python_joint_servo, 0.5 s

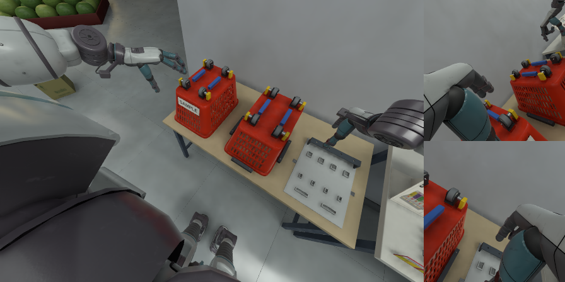R joints 103 65 -107 130 41 -71 88, 584 -248 343, 3 2 -100, 98 -19 3, 60, tips 21 3 153, 21 112 155, 9 54 93. L joints 84 105 -89 123 141 -25 -63, 481 430 417, 31 -29 -91, -68 60 -42, 119, tips 21 14 152, 30 -130 154, 6 -130 154. Torso joints 553. Base. Camera 108 31 809, 43 23 -87, 47 -88 0
right.servo_j([1.791, 1.135, -1.864, 2.271, 0.722, -1.240, 1.537])
right.gripper.move(0.060)
right.move_thumb(0.021, 0.003, 0.153)
right.move_index(0.021, 0.112, 0.155)
right.move_middle(0.009, 0.054, 0.093)
left.servo_j([1.461, 1.829, -1.550, 2.147, 2.454, -0.439, -1.104])
left.gripper.move(0.119)
left.move_thumb(0.021, 0.014, 0.152)
left.move_index(0.030, -0.130, 0.154)
left.move_middle(0.006, -0.130, 0.154)
torso.move(0.553)
base.move(0.000, 0.000, 0.000)

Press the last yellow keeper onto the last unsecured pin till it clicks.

finish()
